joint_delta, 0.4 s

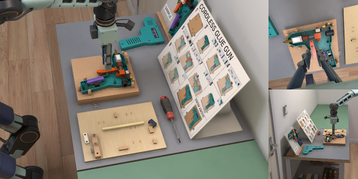R joints 49 43 67 105 -45 64 -149, 503 -10 907, 0 0 -100, 6 -100 0, 21. Torso joints 293. Base. Camera 338 -1027 1880, 17 66 -73, 97 -23 3

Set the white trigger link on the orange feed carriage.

R554417449536579455737527 B500500500
